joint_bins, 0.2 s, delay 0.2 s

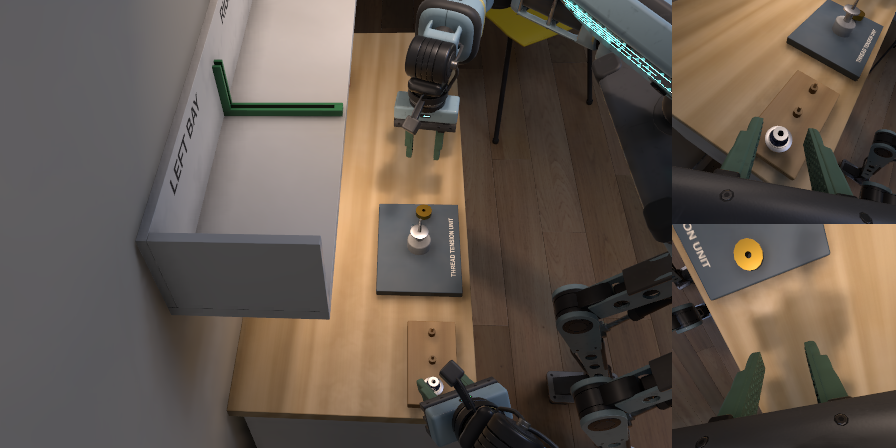R joints 127 49 -88 114 -85 91 -14, 477 -205 86, 2 4 -100, 98 -18 1, 41. L joints 58 68 -23 116 -75 61 -42, 486 260 70, 27 -73 -62, -94 -34 -1, 42. Torso joints 321. Base. Camera 582 700 1020, 5 -62 -78, -100 -1 -6

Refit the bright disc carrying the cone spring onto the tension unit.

128 126 128 128 128 128 129 94 128 128 128 128 128 128 127 96 128 128 128 128
